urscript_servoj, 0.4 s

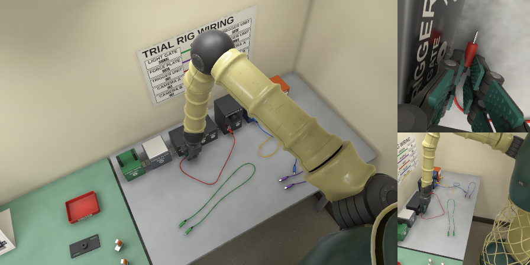R joints 112 26 -7 101 43 3 62, 666 -495 22, 17 -7 -98, -74 65 -18, 11. Torso joints 830. Base. Camera 300 115 1264, 25 -49 -83, -93 -35 -7
servoj([1.9521, 0.4453, -0.1205, 1.7599, 0.7457, 0.0479, 1.0759])
rq_move(230)
set_torso([0.830])
set_base([0.000, 0.000, 0.0000])

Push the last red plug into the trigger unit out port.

servoj([2.0071, 0.4318, -0.1540, 1.7993, 0.7291, 0.0196, 1.0535])
rq_move(254)
